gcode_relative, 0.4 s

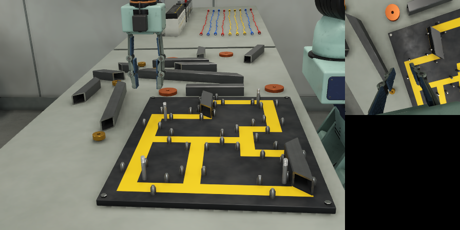R 518 139 956, 2 0 -100, -100 4 -2, 50. Base. Camera 322 1110 1251, 13 -92 -37, -99 -12 -5

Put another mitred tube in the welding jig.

G91 G1 X91.1 Y-77.8 Z-0.5 A0.1 B-0.3 C-0.8 S49.6
